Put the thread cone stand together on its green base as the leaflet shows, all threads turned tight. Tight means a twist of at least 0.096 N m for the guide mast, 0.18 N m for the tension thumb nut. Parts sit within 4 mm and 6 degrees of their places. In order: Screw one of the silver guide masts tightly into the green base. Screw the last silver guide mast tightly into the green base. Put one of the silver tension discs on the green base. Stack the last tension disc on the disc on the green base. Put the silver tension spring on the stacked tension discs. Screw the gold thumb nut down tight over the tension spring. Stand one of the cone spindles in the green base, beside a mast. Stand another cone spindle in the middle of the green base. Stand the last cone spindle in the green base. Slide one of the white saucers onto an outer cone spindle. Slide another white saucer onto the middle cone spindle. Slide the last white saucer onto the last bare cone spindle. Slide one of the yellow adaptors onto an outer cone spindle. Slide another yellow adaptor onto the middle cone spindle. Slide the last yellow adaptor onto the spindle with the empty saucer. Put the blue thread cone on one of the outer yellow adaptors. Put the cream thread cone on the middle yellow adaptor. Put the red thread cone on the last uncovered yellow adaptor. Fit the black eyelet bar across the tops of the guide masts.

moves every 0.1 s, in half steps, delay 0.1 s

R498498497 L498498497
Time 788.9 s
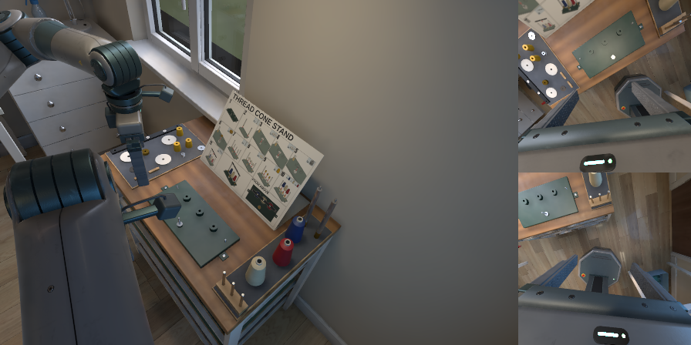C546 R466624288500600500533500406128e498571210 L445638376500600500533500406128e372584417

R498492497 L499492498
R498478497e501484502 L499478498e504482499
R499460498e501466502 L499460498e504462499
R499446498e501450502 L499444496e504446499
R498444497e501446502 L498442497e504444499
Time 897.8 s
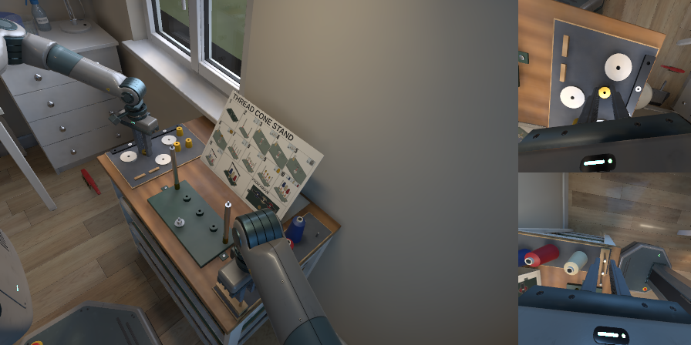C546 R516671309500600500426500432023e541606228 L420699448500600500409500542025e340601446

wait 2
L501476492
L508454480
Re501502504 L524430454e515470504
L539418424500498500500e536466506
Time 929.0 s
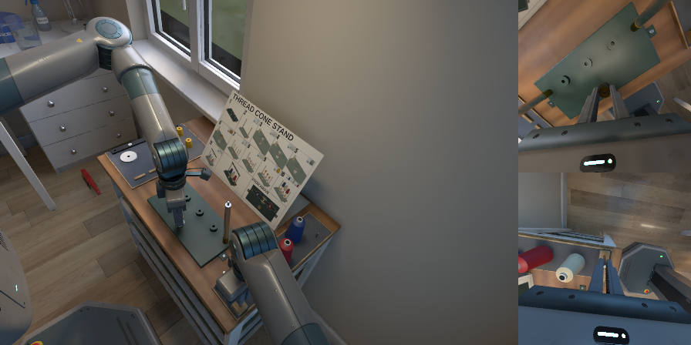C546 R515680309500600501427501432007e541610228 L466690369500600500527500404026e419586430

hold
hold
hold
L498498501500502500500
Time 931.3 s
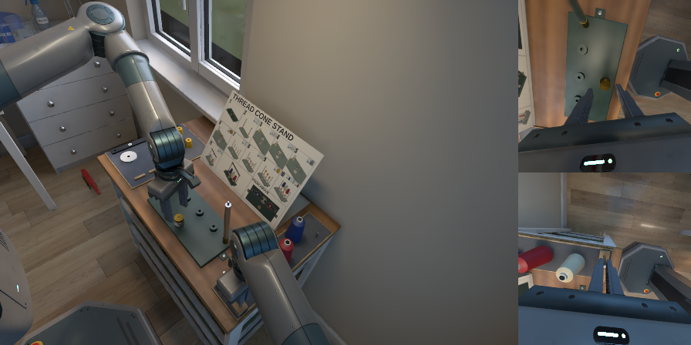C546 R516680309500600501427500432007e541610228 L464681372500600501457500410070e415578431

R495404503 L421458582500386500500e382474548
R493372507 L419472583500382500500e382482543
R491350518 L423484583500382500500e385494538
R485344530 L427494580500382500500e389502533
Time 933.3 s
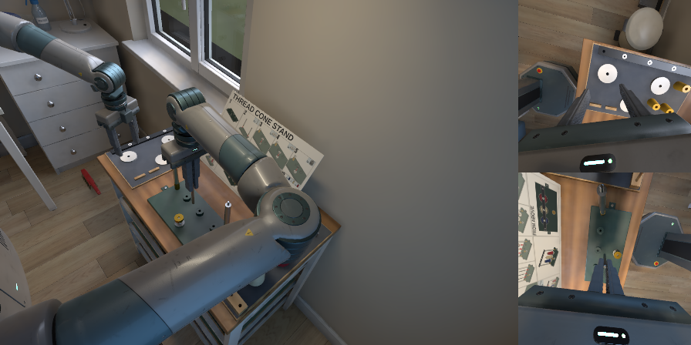C546 R475661380500600499426499432007e524598311 L409683437500600499538501593071e328589443

R462566578 L488534514
R478560545 L497518502
R493540517
R498522504
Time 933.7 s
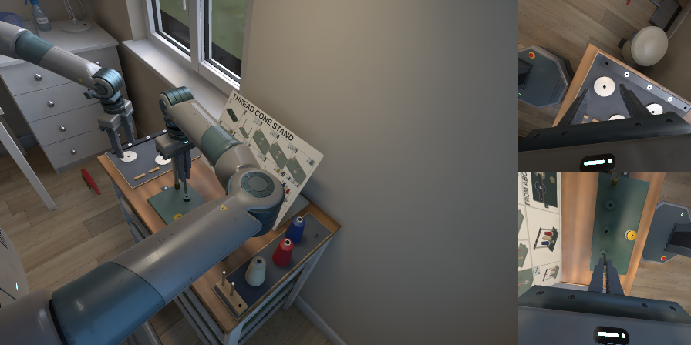C546 R467671395500600499426499432007e513604324 L405690441500600500518500598071e326593443

L500498497500500500500
hold
L499498498
hold
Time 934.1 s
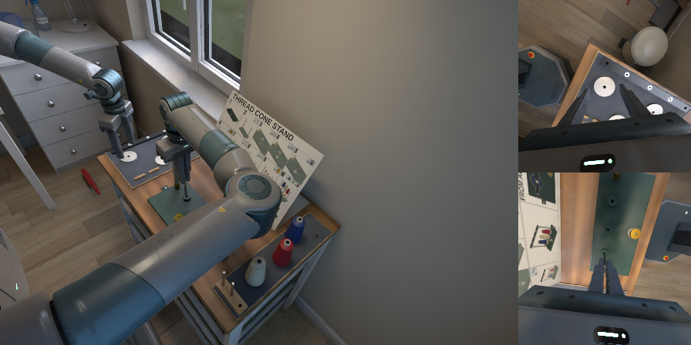C546 R467674396500600500426500432007e513606324 L405690441500600500517500598071e326593443

hold
hold
R503498493 L501496494
L503496493
hold
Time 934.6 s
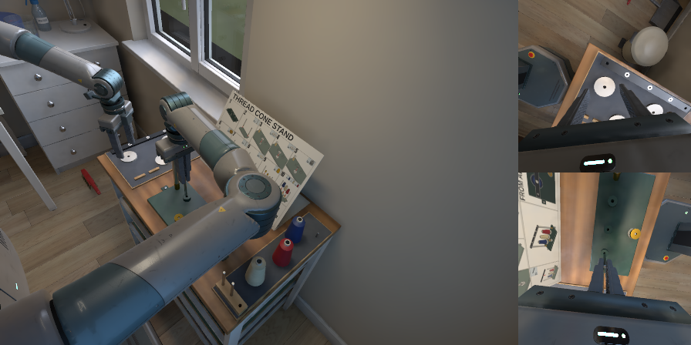C546 R467674396500600500427500432007e513606324 L405690441500600500517500598071e325593443

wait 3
R500498497
R500502497
R503508498
R502512496
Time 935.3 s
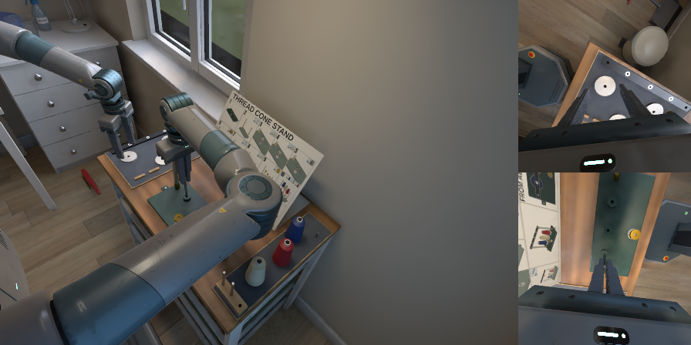C546 R467674396500600500427500432007e513606324 L406690441500600500517500598071e326593443

R500512497
R500512497
R499512498
R500514497
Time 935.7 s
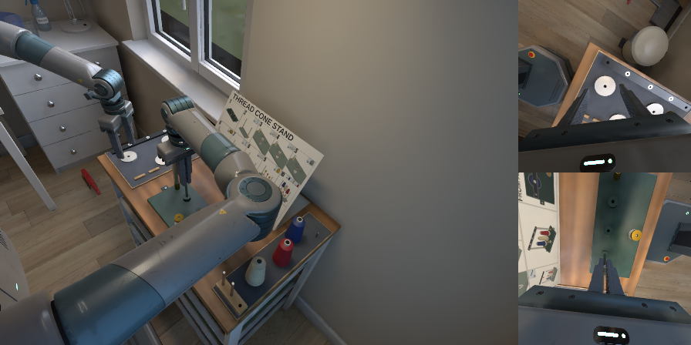C546 R468677396500600500426500432007e513607323 L406690441500600500517500598071e326593443

R500514497
R500512497
R499510496
hold
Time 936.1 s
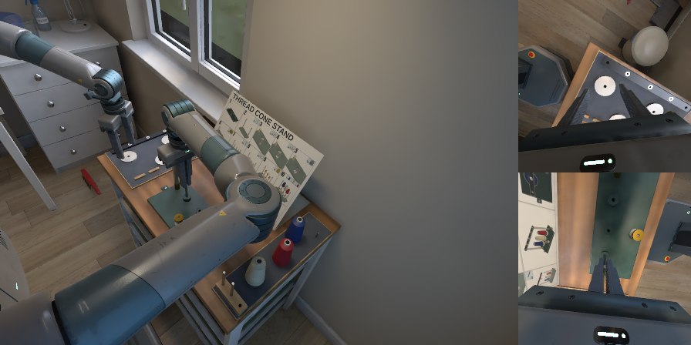C546 R467679396499600500426500432007e513609323 L406690441500600500517500598071e326593443

hold
R500500497
hold
hold
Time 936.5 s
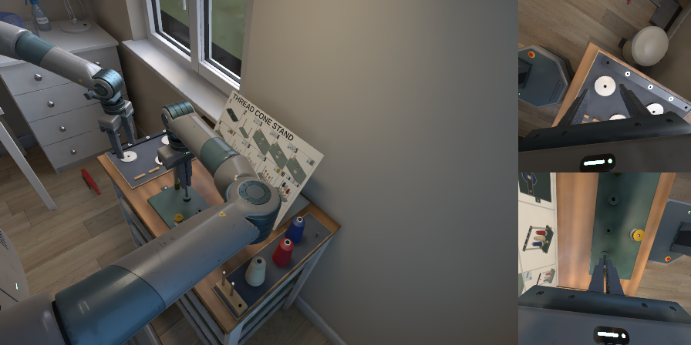C546 R467680396500600501427500432007e513609323 L406690441500600500517500598071e326593443

R500498497499500498515
R500494497
R500472497
R499448496
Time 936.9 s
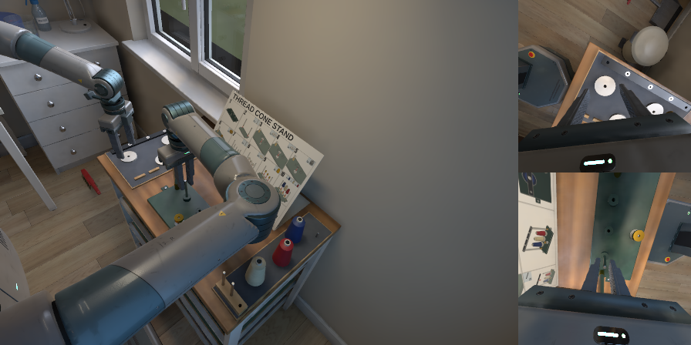C546 R468680396500600500426500432022e513609323 L406690441500600500517500598071e326593443

R505424482
R512414465
R529422429
R543436397
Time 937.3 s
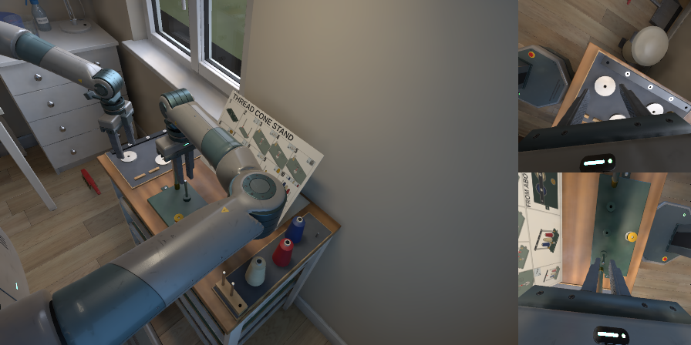C546 R469669393500600500426501432022e514603322 L406690441500600500517500598071e326593443

R558460370
R565476355
R570490349
R575496348
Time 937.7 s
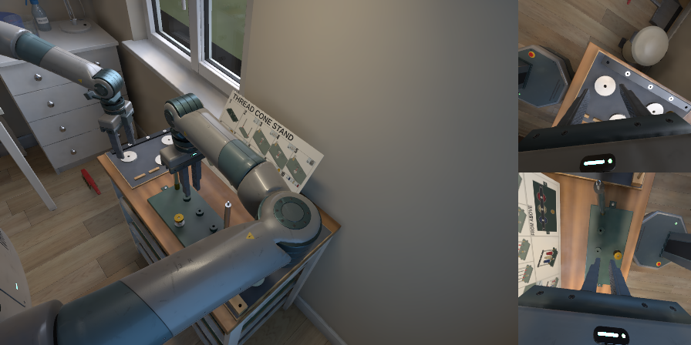C546 R477662374501600501427501432022e526599308 L406690440500600500517500598071e326593443

R578502350498500501500
R581506351
R581508351
R584510351
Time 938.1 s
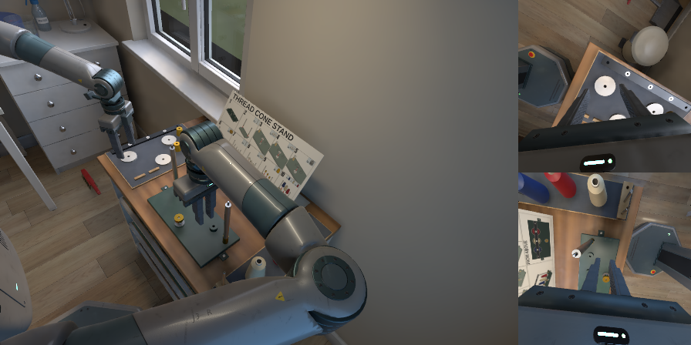C546 R490662350500600501427501432022e538600284 L406690441500600500517500598071e326593443

R584512354e530506326
R583516357e519504324
R575522373
R562530393
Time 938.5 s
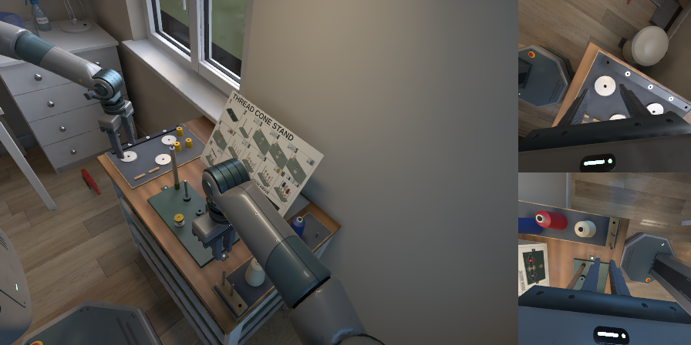C546 R503665328500600501427501432022e543601256 L406690441500600500517500598071e326593443

R543536429
R524538457
R509528482
hold
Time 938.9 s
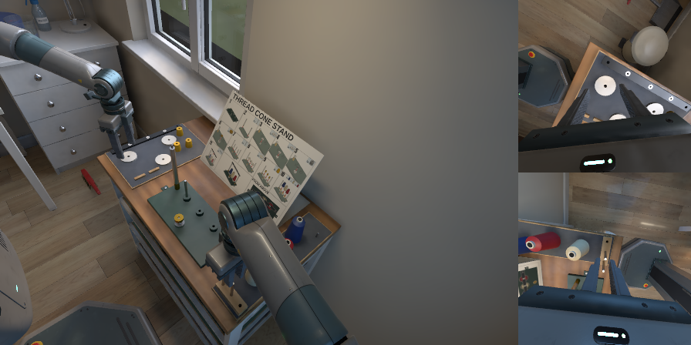C546 R510670316500600501427500432022e543604238 L406689440500600500517500598071e326594443

hold
hold
hold
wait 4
R497516500
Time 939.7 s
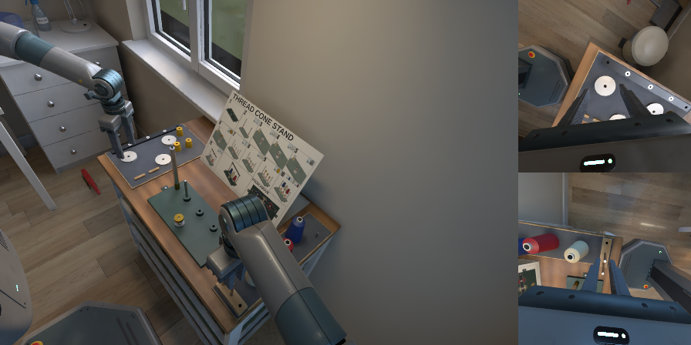C546 R510671316500600500427500432022e543605238 L406690441500600500517500598071e326594443

R496534498
R496548498
R499548498
R500536497
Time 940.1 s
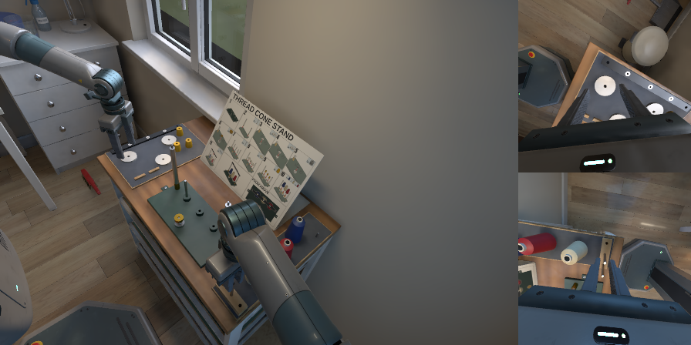C546 R510677316500600500427500432022e543607238 L406690441500600500517500598071e326594443

R500520497
hold
R499502498
hold
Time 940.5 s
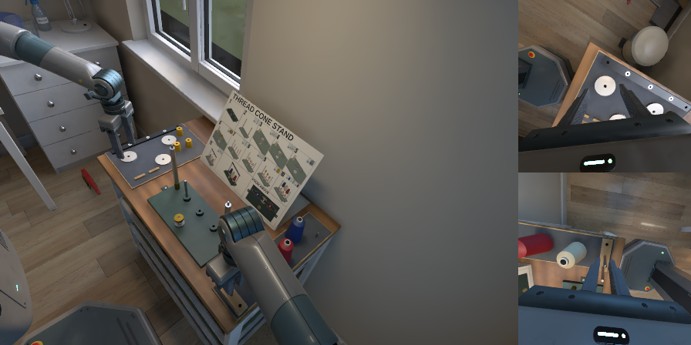C546 R510680316500600500427500432022e542610238 L406690440500600500517500598071e326594443

R499500498500500500478
hold
hold
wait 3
R499476498
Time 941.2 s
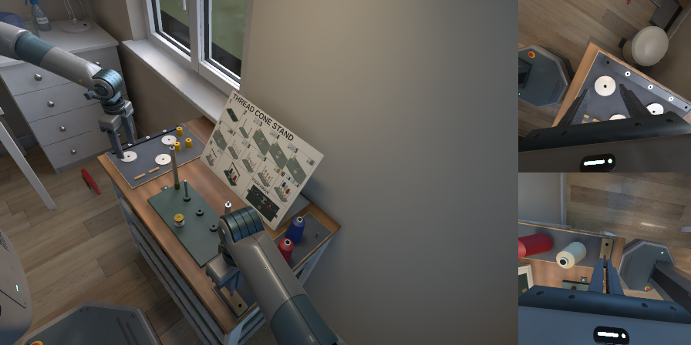C546 R510680316500600500427500432007e542610238 L406690441500600500517500598071e326594443

R496452498
R487430499e504458512
R471426501
R446438506
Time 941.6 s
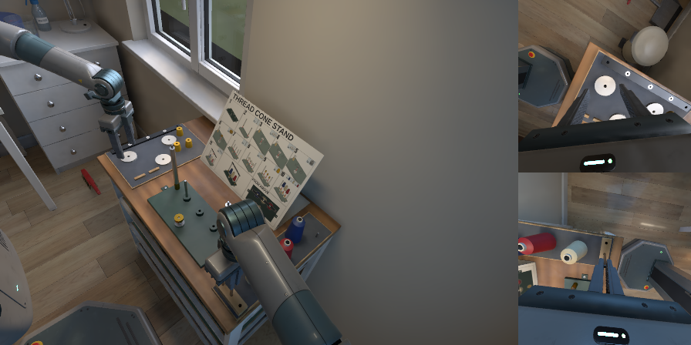C546 R509674316500600500427500432007e543607238 L406690440500600500517500598071e326594443

R423458515
R415478539
R418488572
R435494606
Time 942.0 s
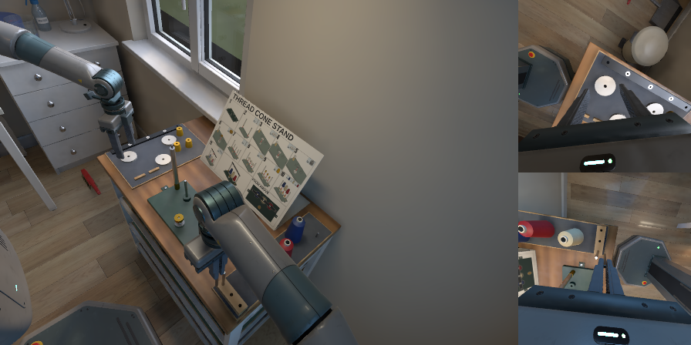C546 R499667319500600500426501432007e543603246 L406690440500600500517500598071e326593443

R449496633e480498657
R461498647
R464502652
R467506652
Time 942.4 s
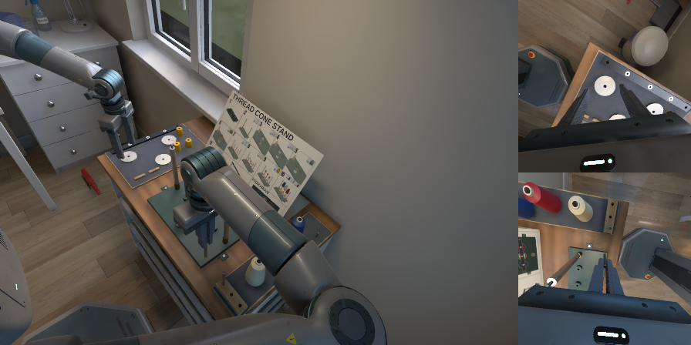C546 R490666341500600499426499432007e541602271 L406690441500600500517500598071e326593443

R464512652
R465516649
R463520643
R469522624
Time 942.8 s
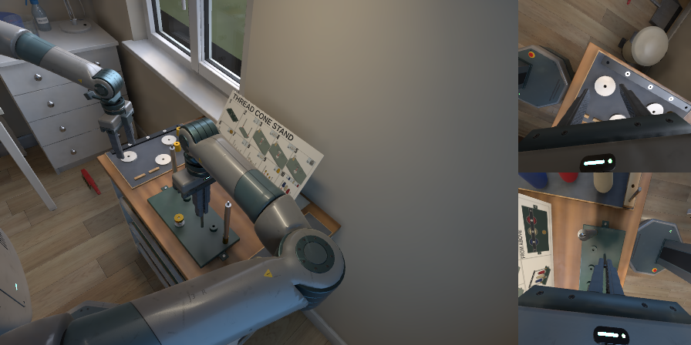C546 R484669365500600499426499432007e534604293 L406690441500600500517500598071e326593443

R475522600
R484524565
R491526536
R496520512
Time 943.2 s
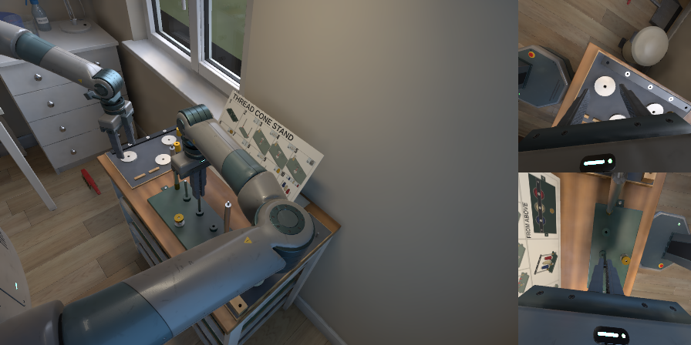C546 R480672381500600499426499432007e525606308 L406690441500600500517500598071e326593443

R500512503
hold
hold
hold
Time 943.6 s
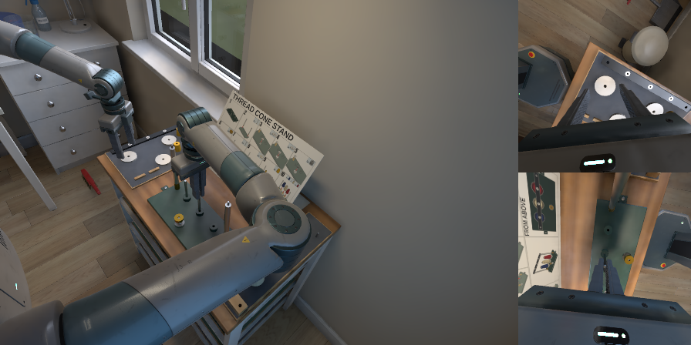C546 R480675382500600500426500432007e524607310 L406690441500600500517500598071e326593443

hold
R502502496
R502506496
R502510496
R500512497
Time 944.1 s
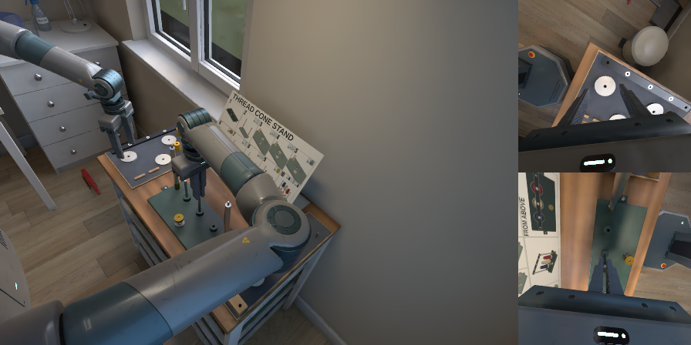C546 R480675382500600500427500432007e524608309 L406690441500600500517500598071e326593443

R500512497
R500512497
R500512497
R500512497
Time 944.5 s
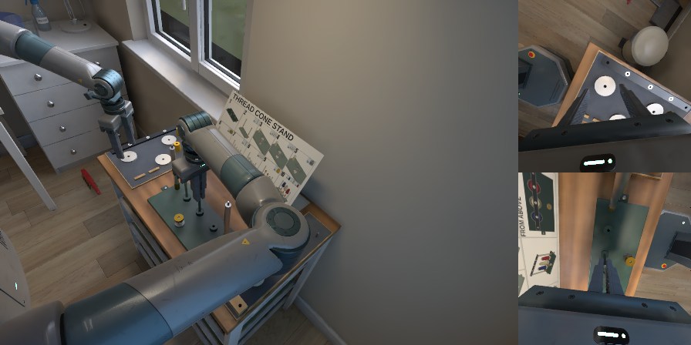C546 R480677382500600500427500432007e524609309 L406690441500600500517500598071e326593443

R500512497
R500512497
hold
hold
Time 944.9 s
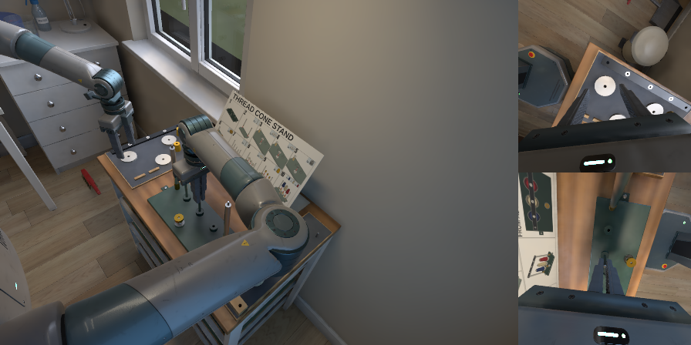C546 R480680382500600500427500432007e524610309 L406690441500600500517500598071e326593443

hold
R500500497500500500515
R500494497
R500474497
R499448496
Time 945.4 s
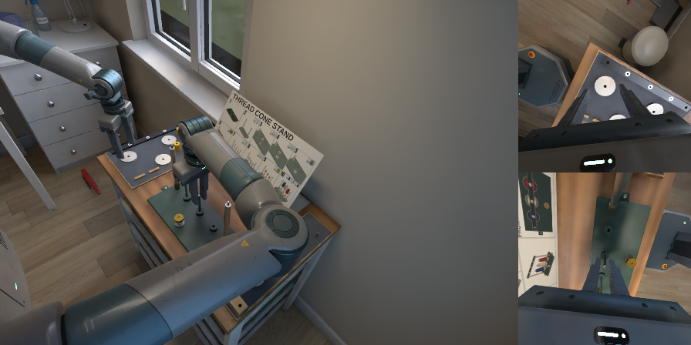C546 R480680382500600500427500432022e524611309 L406690441500600500517500598071e326593443

R500422483
R502414464
R507428429
R516450396
